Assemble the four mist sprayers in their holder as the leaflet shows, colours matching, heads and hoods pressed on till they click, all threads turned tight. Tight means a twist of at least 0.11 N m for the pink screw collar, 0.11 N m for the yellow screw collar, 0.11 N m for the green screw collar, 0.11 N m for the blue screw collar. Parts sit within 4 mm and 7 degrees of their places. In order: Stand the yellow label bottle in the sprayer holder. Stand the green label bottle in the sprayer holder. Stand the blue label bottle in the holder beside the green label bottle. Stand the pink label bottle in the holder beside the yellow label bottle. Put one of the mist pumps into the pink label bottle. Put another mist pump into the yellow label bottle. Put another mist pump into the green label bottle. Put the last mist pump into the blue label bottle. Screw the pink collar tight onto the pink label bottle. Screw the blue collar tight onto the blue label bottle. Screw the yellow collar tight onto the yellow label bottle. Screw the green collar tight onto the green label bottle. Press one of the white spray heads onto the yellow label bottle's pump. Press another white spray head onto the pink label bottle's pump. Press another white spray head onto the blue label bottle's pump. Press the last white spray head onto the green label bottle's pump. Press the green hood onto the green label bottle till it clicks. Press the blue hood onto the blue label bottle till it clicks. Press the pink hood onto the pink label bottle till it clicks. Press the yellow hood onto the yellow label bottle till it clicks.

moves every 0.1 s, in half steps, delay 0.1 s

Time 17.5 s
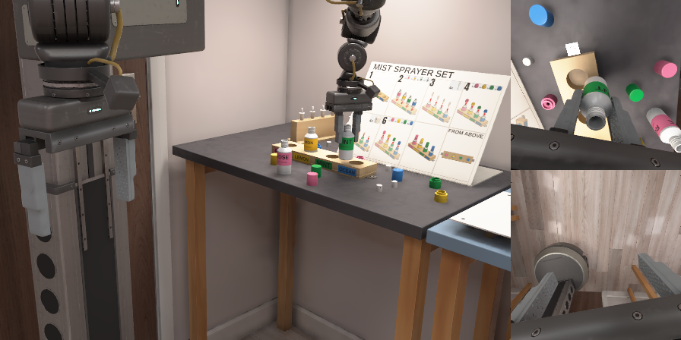C517 R457559393500600500449500414110e407452394 L560591611500600500406500467036e559492558

L477510564e517518564
L489508532
hold
hold
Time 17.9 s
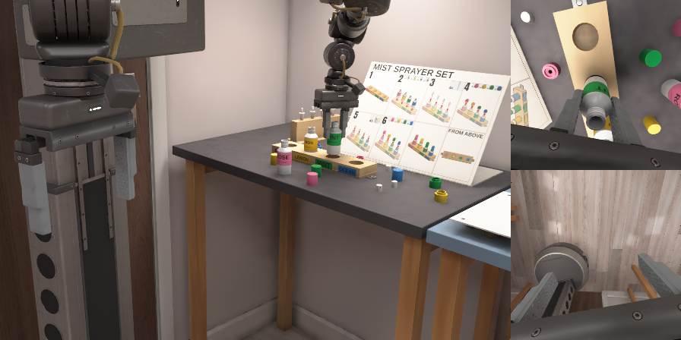C517 R457558393500600500449500414110e407452394 L555593626500600500406500467036e563496572

hold
hold
L500518500
L500536497
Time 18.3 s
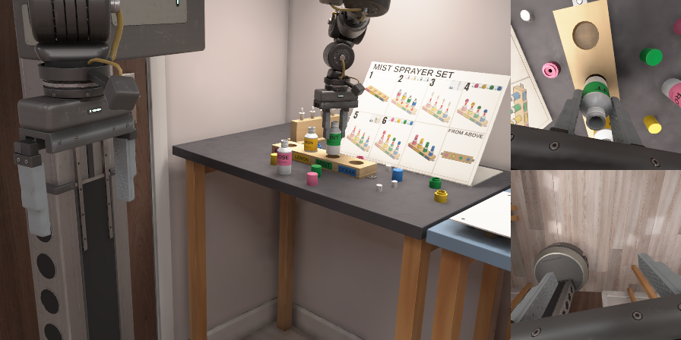C517 R457559393500600500449500414110e407452394 L555593625500600500406500467036e563496572

L500542497
L501536498
L500522500
hold
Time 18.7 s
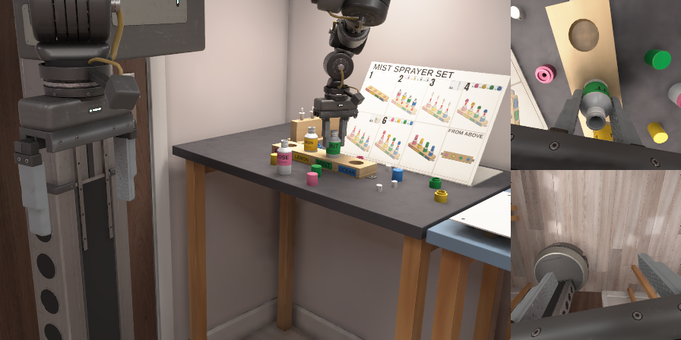C517 R457559393500600500449500414110e407452394 L555600625499600500406500467036e562501572

hold
hold
hold
L502500501500500500500
hold
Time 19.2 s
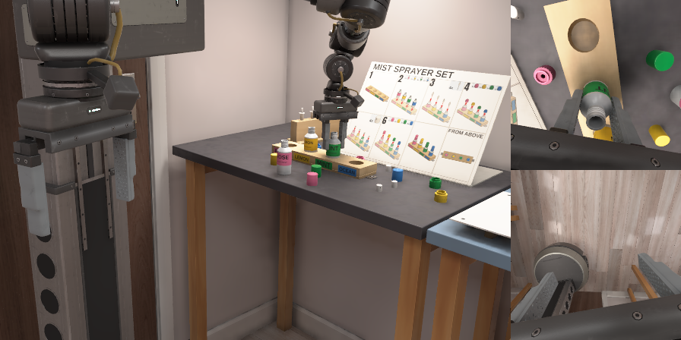C517 R457559393500600500449500414110e407452394 L556600625500600500406500467036e562502572

hold
hold
L500502500500500500517
hold
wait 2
